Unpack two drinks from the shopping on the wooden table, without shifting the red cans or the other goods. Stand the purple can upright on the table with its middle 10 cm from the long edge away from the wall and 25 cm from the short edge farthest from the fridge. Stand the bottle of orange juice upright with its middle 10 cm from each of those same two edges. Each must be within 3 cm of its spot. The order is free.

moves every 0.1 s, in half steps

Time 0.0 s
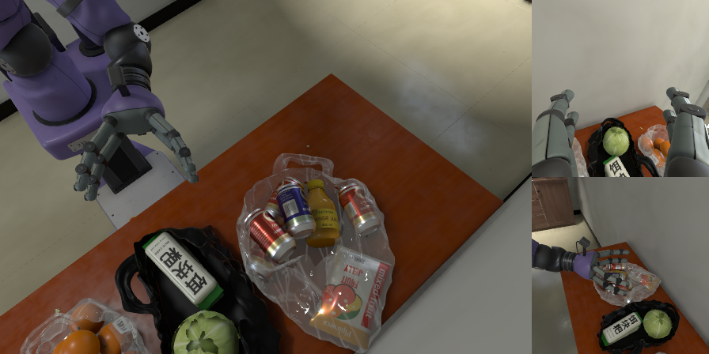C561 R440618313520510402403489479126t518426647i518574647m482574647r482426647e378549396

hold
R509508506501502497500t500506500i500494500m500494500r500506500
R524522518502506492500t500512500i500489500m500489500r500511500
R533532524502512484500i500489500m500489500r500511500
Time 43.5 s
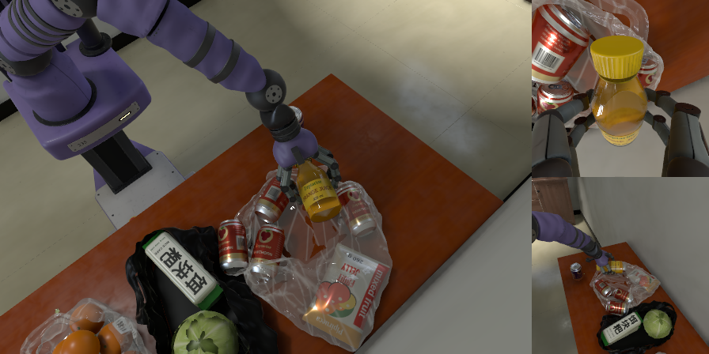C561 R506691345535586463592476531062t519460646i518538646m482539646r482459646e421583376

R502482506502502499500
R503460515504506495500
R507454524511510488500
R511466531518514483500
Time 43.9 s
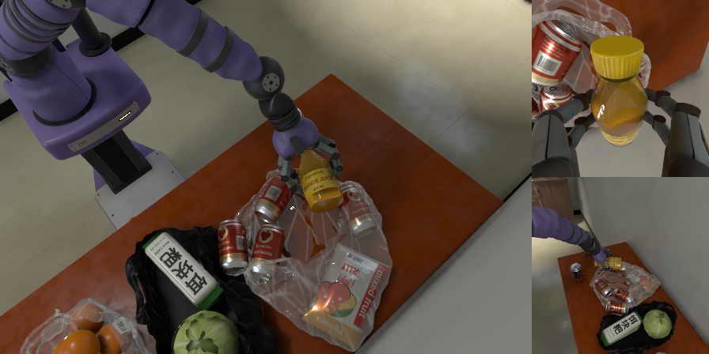C561 R507685349539586467592468524062t519460646i518538646m482539646r482459646e419580377

R513478530522518483500
R513486527526520481500e489494491
R514490524524520479500e491496489
R513494523524518479500e495496496
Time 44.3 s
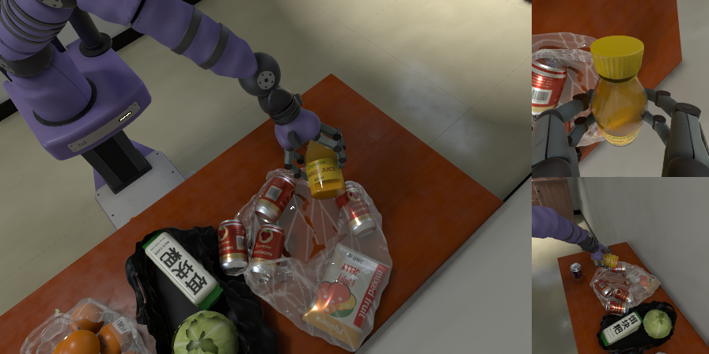C561 R511683355547585476588452503062t519460646i518538646m482539646r482459646e416578376

R512494526526518481500
R511494524526518481500
R513496523526518481500
R511498524525518483500
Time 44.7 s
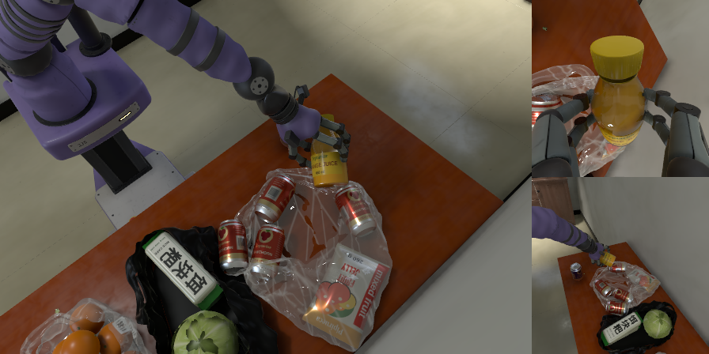C561 R514682360556581486579442480062t519460646i518538646m482539646r482459646e416577377

R512496526525520483500
R509496525525520483500
R510496529525520483500
R510496529525522483500
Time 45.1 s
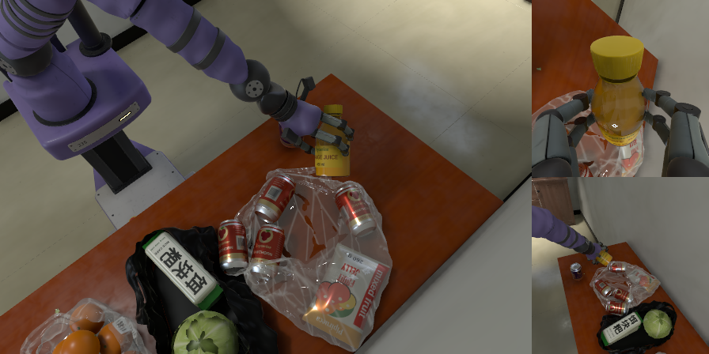C561 R517682366565576492566439456062t519460646i518538646m482539646r482459646e417576381

R509498532524522486500
R508498533523522487500
R504500536522524486500
R506498542523524485500
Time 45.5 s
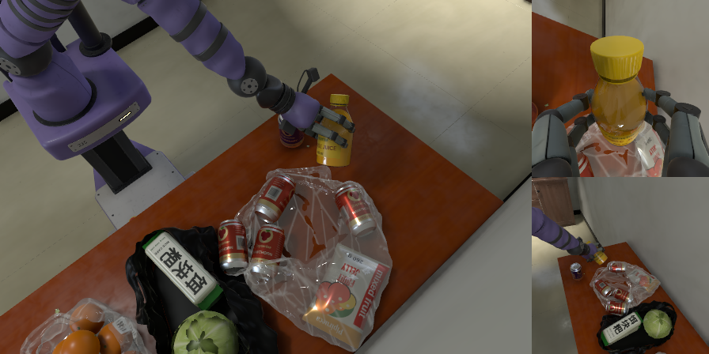C561 R519683375571570493550443435062t519460646i518538646m482539646r482459646e420576390

R504498543523526487500
R503500541521526488500
R502502547520526487500
R502502547520528487500
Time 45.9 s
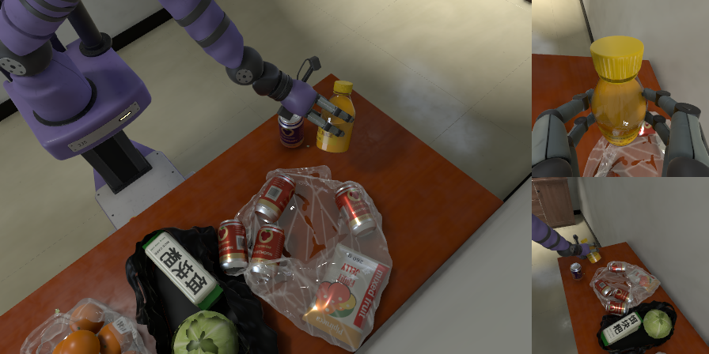C561 R520683384576564490529452417062t519460646i518538646m482539646r482459646e423577402

R500502548520528487500
R501502552520528487500
R499504553518528488500
R499504553517530486500
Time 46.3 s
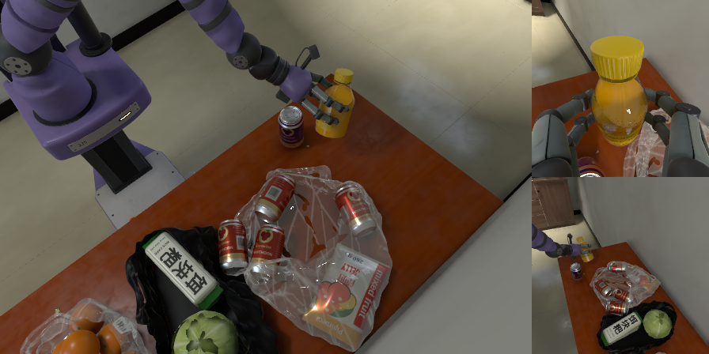C561 R521684395579558482506464407062t519460646i518538646m482539646r482459646e424579416

R499506553517530486500
R499508553517530486500e500524579
R499508553516530487500e497528582
R499512556516530487500e496532577
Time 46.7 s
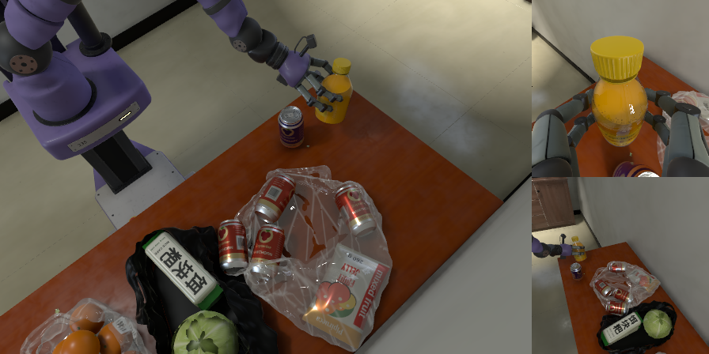C561 R521686407580553471481477405062t519460646i518538646m482539646r482459646e424584433

R498516552516530484500e495536573
R499518549516528484500e495540568
R499528553516528484500
R502540554515528483500
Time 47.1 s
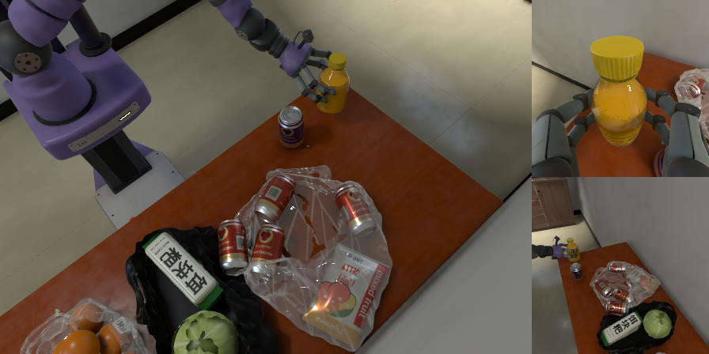C561 R521691417578549461461490408062t519460646i518538646m482539646r482459646e423593448

R500552543511522488500
R498556523507512493500
R498548508
R500534500
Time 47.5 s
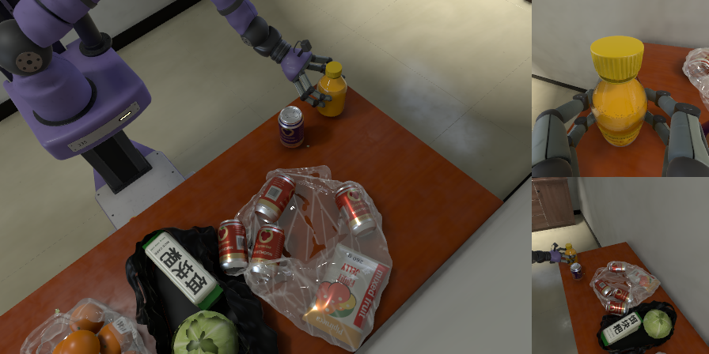C561 R521703423577546456451499413062t519460646i518538646m482539646r482459646e426605454

R500520500
R498514501
R498510501
hold
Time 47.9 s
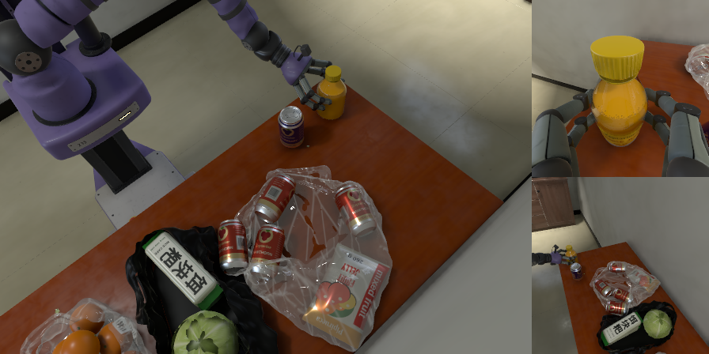C561 R521707423577546456451499413062t519460646i518538646m482539646r482459646e427608454

hold
R500500500t500522496i500465490m500463489r500539489
R500498500501500502500t500510499i500483497m500483497r500518497
R500496500t500499500i500500501m500500501r500500501
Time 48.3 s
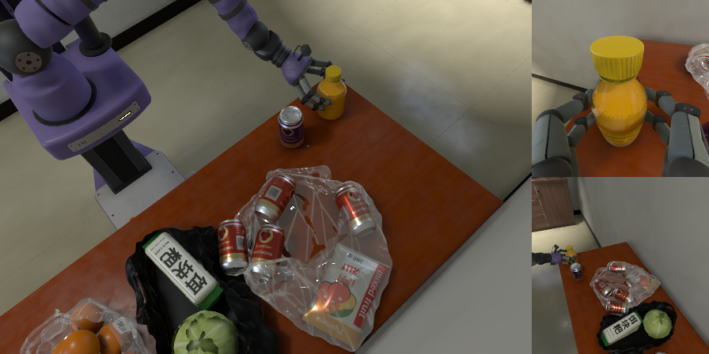C561 R521707423577546456451499413063t519459646i518539646m482539646r482459646e427608454

R498494501i500501500m500501500r500499500
R497490502t500499500i500501500m500501500r500499500
R492486506t500499500i500500499m500501500r500499500
R482478509t500498500i500501500m500502500r500498500
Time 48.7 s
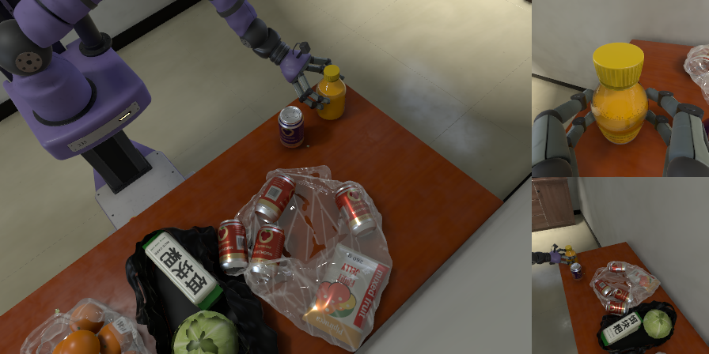C561 R520704423577546456451499413070t519456646i518543646m482543647r482455647e426606454

R474470515t500492500i500509500m500509500r500492500
R463456520t500488500i500514500m500512500r500490500e467454515
R452444522501498502500t500491500i500511500m500509500r500492500e456438513
R444432513503494508500i500505500
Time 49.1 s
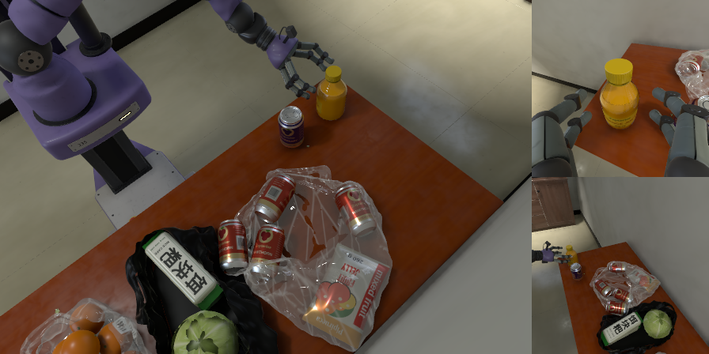C561 R513696427577547457452499412091t519446646i518553647m482553647r482447647e419596457

R442426495507490514500t500500501
R445434464509488518500
R451446437508486519500t500501500
R462464415508486519500
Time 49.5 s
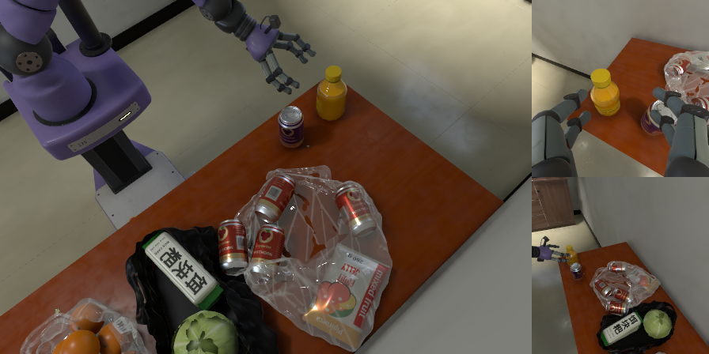C561 R499681419574560469462499408092t519446647i518554647m482553647r482446647e410574444

R470476405508488519500
R475484401507490517500
R476486403508492516500
R474488402509496513500
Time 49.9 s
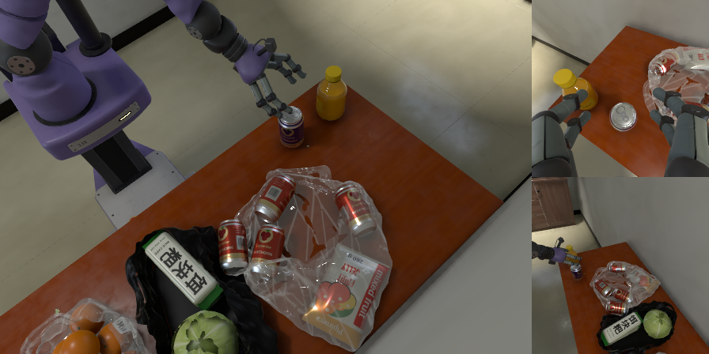C561 R494677397567570477468500405092t519446646i518554647m482553647r482446647e408564421

R469488403509500511500
R464492406511506505500
R464498409513514501500
R466516412515520497500
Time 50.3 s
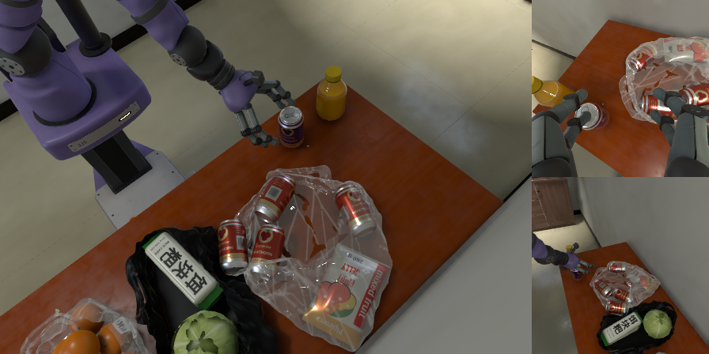C561 R486677376564574479461507408092t519446646i518554647m482553647r482446647e403560401

R471536421513524494500
R489556440510520493500e537534447
R505570461508512494500e552548456
R511564476505506497500e547546466
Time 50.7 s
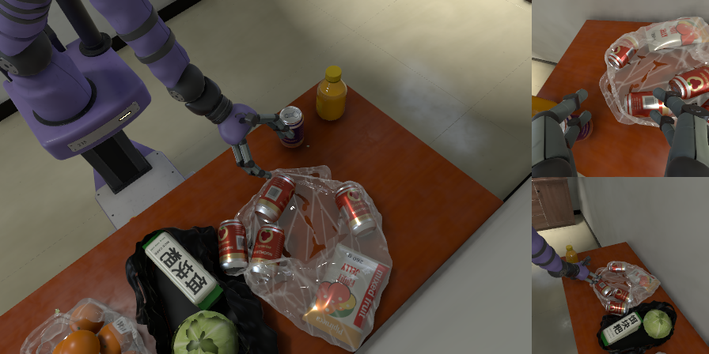C561 R484690364564573477451516414092t519446646i518554647m482553647r482446647e410567388

R510544486e532534476
R506520494
hold
hold
hold
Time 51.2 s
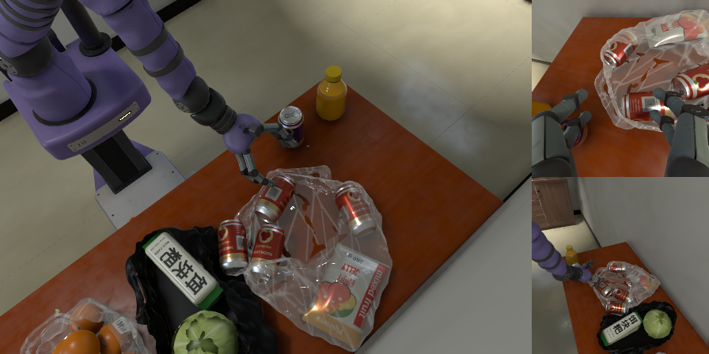C561 R485694363564573477451516415092t519446646i518554647m482553647r482446647e414571385

R502518499
R503536498
R505538497
R505528497
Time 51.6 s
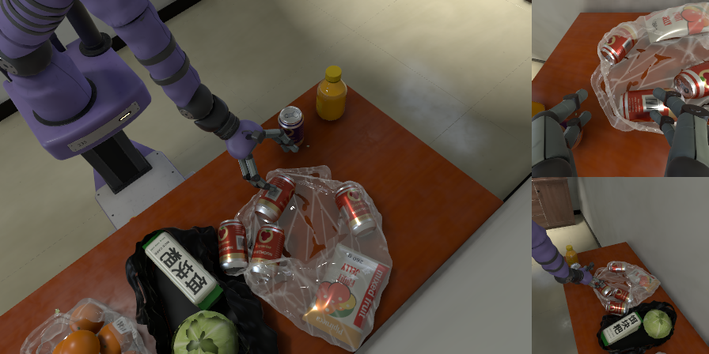C561 R486700363564573477451516415092t519446646i518554647m482553647r482446647e418576383

R508514494
R513504491
R518502491501500502500m500501500
R519500489
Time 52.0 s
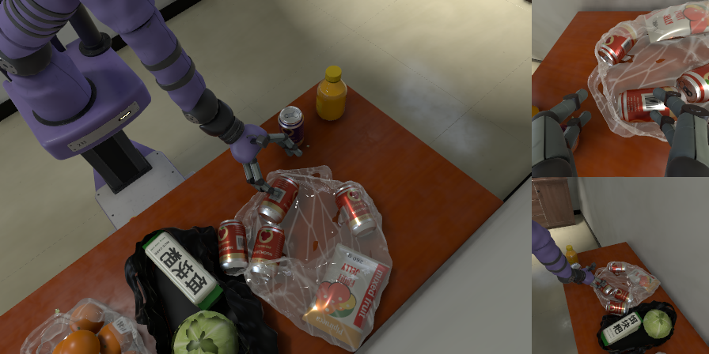C561 R489701361564573476450515415092t519446646i518554647m482554647r482446647e419578382

R518498491
R517498489
R515500490
R513502491
